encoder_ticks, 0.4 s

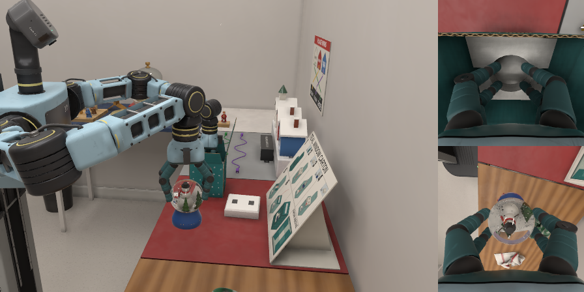R joints 107 56 -91 100 -79 101 -138, 475 -257 1062, 0 0 -100, 100 5 0, 65, tips 19 -40 131, 19 41 131, -19 41 131, -19 -40 131. L joints 96 43 -108 77 98 -78 -68, 558 271 904, -1 1 -100, 17 98 1, 31, tips 18 24 131, 19 -23 131, -19 -23 131, -19 23 131. Torso joints 683. Base. Camera 481 -1045 1466, 8 94 -34, 100 -8 2
3264,2684,1009,3186,1151,3193,479,65,19,-40,131,19,41,131,-19,41,131,-19,-40,131,3145,2539,817,2921,3158,1160,1276,31,18,24,131,19,-23,131,-19,-23,131,-19,23,131,683,0,0,2048

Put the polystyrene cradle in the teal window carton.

3265,2684,1010,3186,1152,3195,480,50,19,-16,126,19,6,123,-19,6,123,-19,-5,122,3068,2521,809,2890,3127,1232,1272,62,20,38,133,19,-41,133,-19,-47,132,-19,44,133,683,0,0,2048
